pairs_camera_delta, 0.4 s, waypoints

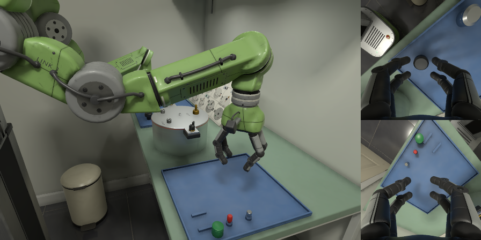R 144 98 555, 0 91 41, -86 -21 47, 39, tips 18 -28 147, 18 27 147, -18 28 146, -18 -28 146. L -163 -59 1111, 1 91 40, 36 -38 85, 43, tips 18 30 147, 18 -30 146, -18 -30 146, -18 30 147. Base. Camera 465, -1 -91 -41

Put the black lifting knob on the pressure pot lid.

R: position x=+0 y=+0 z=+0 grip=+1 thumb thumb_x=+0 thumb_y=+0 thumb_z=+0 index index_x=+0 index_y=+0 index_z=+0 middle middle_x=+0 middle_y=+0 middle_z=+0 ring ring_x=+0 ring_y=+0 ring_z=+0 | L: position x=+0 y=+16 z=+7 grip=-11 thumb thumb_x=+0 thumb_y=-7 thumb_z=+0 index index_x=+0 index_y=+6 index_z=+0 middle middle_x=+0 middle_y=+7 middle_z=+0 ring ring_x=+0 ring_y=-7 ring_z=+0 | base forward=+0 left=+0 turn_left=+0.0
